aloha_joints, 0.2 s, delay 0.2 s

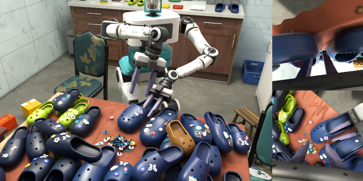R joints 110 17 -102 52 89 -104 33, 611 -248 174, 7 -34 -94, 5 94 -33, 60. L joints 72 6 -91 78 -160 25 -122, 599 -213 37, 58 -73 -36, 78 62 0, 34. Torso joints 96. Camera 1475 -512 732, -82 24 -52, 28 96 0
[1.252, 0.107, -1.589, 1.360, -2.790, 0.443, -2.131, 0.26, 1.926, 0.292, -1.779, 0.901, 1.562, -1.823, 0.569, 0.47, 0.096]

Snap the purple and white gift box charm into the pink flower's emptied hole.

[1.254, 0.151, -1.581, 1.437, -2.796, 0.476, -2.124, 0.26, 1.925, 0.292, -1.780, 0.902, 1.561, -1.822, 0.571, 0.47, 0.096]
